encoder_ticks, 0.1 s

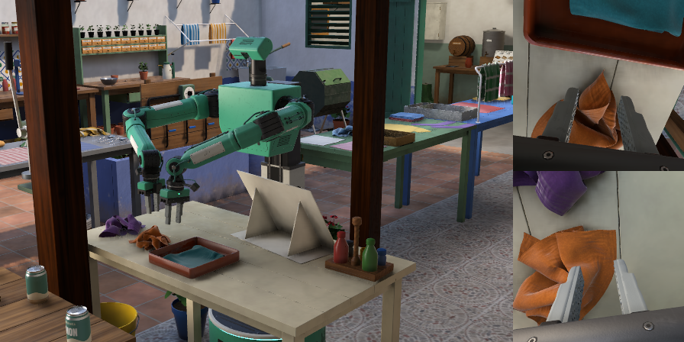R joints 84 23 -102 84 -95 74 150, 631 -73 108, 1 2 -100, -100 -4 -1, 32. L joints 93 22 -116 78 93 -61 -35, 699 121 119, 13 -1 -99, 99 -1 13, 41. Torso joints 701. Base. Camera 2294 1908 887, -74 -63 -24, -65 76 -1
2998,2307,892,3009,967,2891,3759,32,3111,2299,724,2935,3101,1349,1652,41,701,0,0,2048

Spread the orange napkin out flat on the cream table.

2992,2295,885,2997,968,2899,3773,32,3109,2296,713,2922,3103,1359,1632,41,702,0,0,2048
